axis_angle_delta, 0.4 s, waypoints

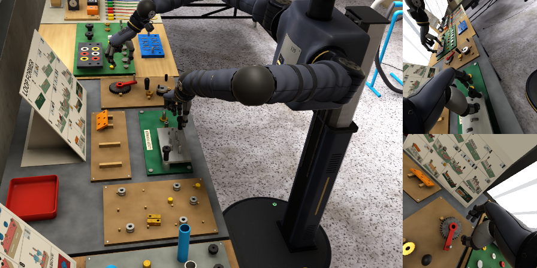R 621 -367 111, 0 0 -100, 99 17 0, 42, tips 15 18 124, 24 75 125, 6 75 125, -10 40 66, -21 39 60. L 450 -18 83, 0 0 -100, -16 99 0, 51, tips 16 -14 125, 24 -79 126, 6 -79 125, -10 -40 66, -21 -39 60. Base. Camera 685 1109 890, -21 -77 -60, -97 21 8

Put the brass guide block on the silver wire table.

right position: 0.0 0.0 0.0; gripper: 4.1; index: 0.0 0.0 0.0; middle: 0.0 0.0 0.0; ring: 0.0 0.0 -0.1; little: 0.0 0.0 0.0
left position: 1.8 4.9 2.9; rotation: 0.00 -0.01 1.00 9.2; thumb: 0.0 0.0 0.0; index: 0.0 0.0 0.0; middle: 0.0 0.0 0.0; ring: 0.0 0.0 -0.1; little: 0.0 0.0 0.0
base: 0.0 0.0 0.0
